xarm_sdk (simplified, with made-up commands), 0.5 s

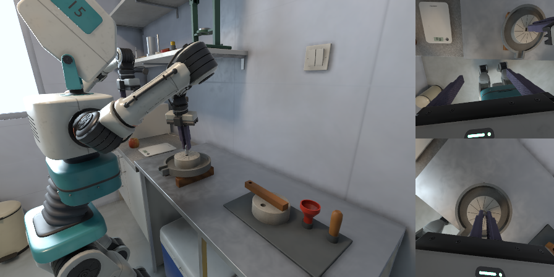R 428 -132 145, 19 8 -98, 40 -92 0, 11. L 295 87 280, 0 0 -100, 0 -100 0, 128. Base. Camera -119 -805 453, 68 67 -30, 70 -72 -2
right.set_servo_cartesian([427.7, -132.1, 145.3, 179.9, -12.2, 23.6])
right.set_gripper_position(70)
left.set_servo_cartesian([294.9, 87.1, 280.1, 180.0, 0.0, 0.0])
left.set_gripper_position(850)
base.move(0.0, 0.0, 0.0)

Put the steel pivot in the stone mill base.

right.set_servo_cartesian([430.0, -130.6, 136.1, 179.9, -12.2, 24.1])
right.set_gripper_position(2)
left.set_servo_cartesian([294.8, 86.8, 280.0, 180.0, 0.0, 0.0])
